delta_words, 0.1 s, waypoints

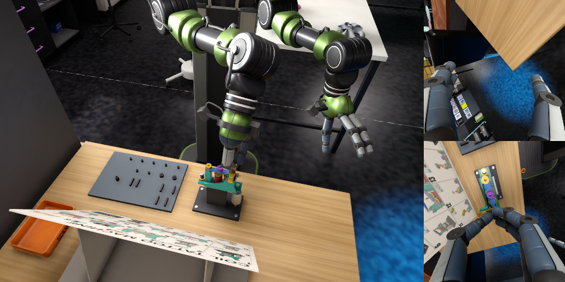R 53 480 403, 3 100 5, 42 -6 91, 0, tips 0 -11 145, 12 5 145, -12 8 147. L 343 525 480, 20 72 -66, -21 69 69, 126, tips 0 75 145, 12 -74 147, -12 -74 147. Base. Camera 1533, 1 72 69, 100 -1 0

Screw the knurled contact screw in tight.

R left 1 cw 51 close 1t500509497i500498499m500493497 L right 0 tipaway 0i500500500m500500500 B500500500
